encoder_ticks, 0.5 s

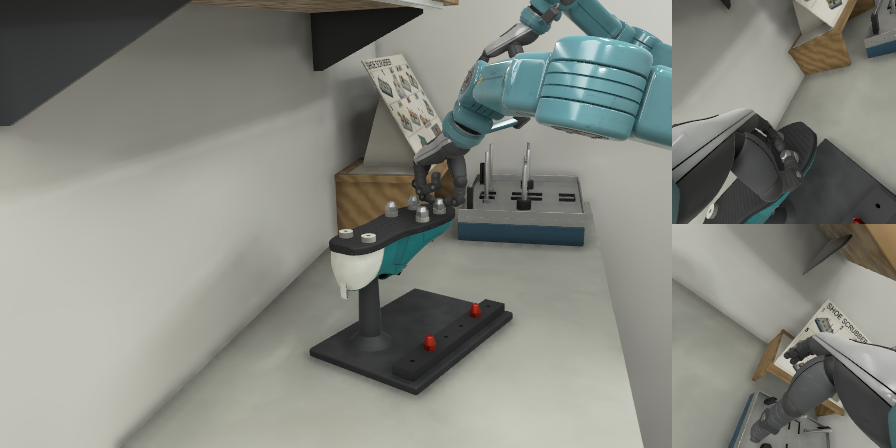R joints 118 42 -72 99 78 -98 55, 532 -196 353, 0 0 -100, 100 0 0, 96, tips 15 -12 123, 21 106 124, 4 106 125. L joints 125 48 -109 111 78 -57 49, 539 171 198, 1 0 -100, -94 34 -1, 6, tips 22 -31 107, 18 -61 108, 6 -44 63. Torso joints 275. Base. Camera 197 1125 470, 47 -84 -28, -88 -48 -5
3391,2521,1230,3177,2934,933,2671,96,15,-12,123,21,106,124,4,106,125,3465,2591,804,3311,2940,1398,2611,6,22,-31,107,18,-61,108,6,-44,63,275,0,0,2048

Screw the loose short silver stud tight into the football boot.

3391,2521,1230,3177,2934,933,2671,96,15,-12,123,21,106,124,4,106,125,3463,2591,803,3310,2939,1399,2610,17,20,-25,107,17,-68,108,6,-44,67,275,0,0,2048
